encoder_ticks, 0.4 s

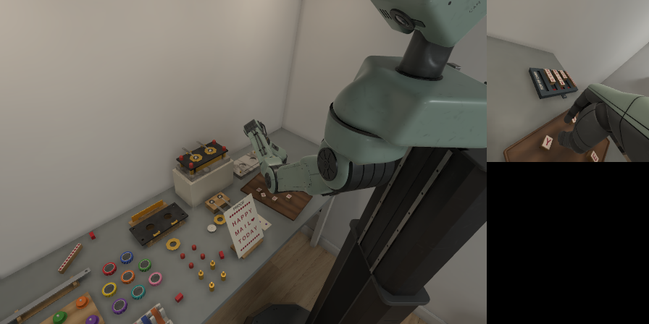R joints 76 38 59 -37 -109 106, 100 -607 100, -2 -1 -100, -98 18 2, 9, tips 19 36 149, 21 76 150, 8 53 89, -13 48 79. Torso joints 754. Base. Camera 328 411 931, -5 -79 -62, -100 2 5
2914,2483,2716,1625,803,3252,9,19,36,149,21,76,150,8,53,89,-13,48,79,754,0,0,2048

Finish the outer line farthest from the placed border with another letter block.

2900,2485,2705,1641,816,3243,9,19,36,148,21,76,150,8,52,89,-13,48,79,754,0,0,2048
